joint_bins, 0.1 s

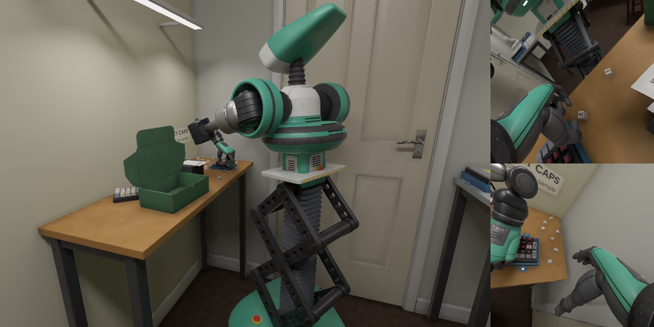R joints 49 41 -35 125 38 -102 48, 473 -153 183, 0 0 -100, 100 0 0, 96, tips 15 -12 123, 21 106 124, 4 106 125, -13 107 122, -28 104 102. L joints 74 11 -75 56 100 -104 -116, 465 29 28, 0 -1 -100, 95 31 0, 17, tips 17 -25 106, 17 -69 108, 6 -43 74, -10 -40 66, -22 -39 59. Torso joints 282. Base. Camera -607 755 392, 75 -60 -26, -62 -78 0

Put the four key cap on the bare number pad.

128 128 128 128 128 128 128 255 128 128 128 128 128 128 128 128 128 128 128 128 128 128 128 128 128 128 128 128 128 128 44 128 128 128 128 128 128 128 128 128 128 128 128 128 128 128 128 128 128 128
